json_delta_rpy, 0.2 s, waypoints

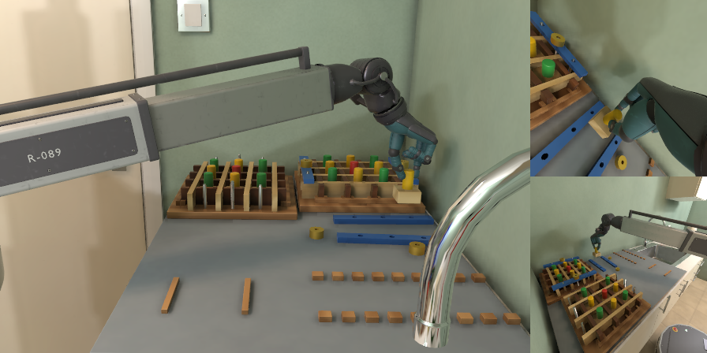R 925 107 1048, 0 0 -100, 100 -2 0, 0, tips 15 32 122, 16 63 122, 7 32 73, -8 28 67, -17 30 58. Base. Camera 367 -769 1338, 26 92 -29, 96 -27 1

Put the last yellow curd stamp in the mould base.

{"arm": {"position": {"x": -35.6, "y": 37.9, "z": 20.8}, "rotation": {"roll": 0.0, "pitch": 0.1, "yaw": 0.0}, "grip": 0.00, "thumb": {"thumb_x": 1.9, "thumb_y": 15.0, "thumb_z": -5.1}, "index": {"index_x": 2.1, "index_y": -15.6, "index_z": -4.1}, "middle": {"middle_x": -0.5, "middle_y": 0.3, "middle_z": -2.1}, "ring": {"ring_x": 0.0, "ring_y": 0.2, "ring_z": -3.3}, "little": {"little_x": 0.1, "little_y": 1.0, "little_z": -0.6}}, "base": {"forward": 0.2, "left": -0.1, "turn_left": 0.0}}
